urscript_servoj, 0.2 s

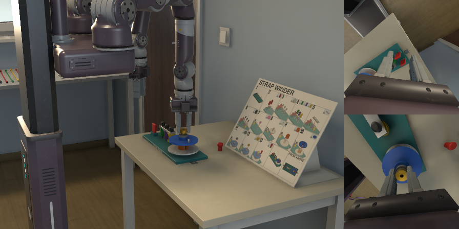R joints -28 78 -2 105 82 0 54, 366 -20 90, -1 0 -100, 96 -29 -1, 27. L joints 17 48 25 121 -2 -14 -59, 300 259 169, 0 -1 -100, 70 71 -1, 41. Torso joints 853. Base. Camera -356 -1497 629, 40 87 -28, 91 -42 0
servoj([-0.4967, 1.3548, -0.0401, 1.8347, 1.4289, 0.0086, 0.9338]) # right
rq_move(182) # right
servoj([0.2902, 0.8363, 0.4339, 2.1097, -0.0433, -0.2365, -1.0266]) # left
rq_move(145) # left
set_torso([0.853])
set_base([0.000, 0.000, 0.0000])

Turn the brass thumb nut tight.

servoj([-0.4972, 1.3096, 0.0467, 1.7883, 1.6661, 0.0039, 1.1683]) # right
rq_move(255) # right
servoj([0.2907, 0.8362, 0.4345, 2.1103, -0.0437, -0.2378, -1.0269]) # left
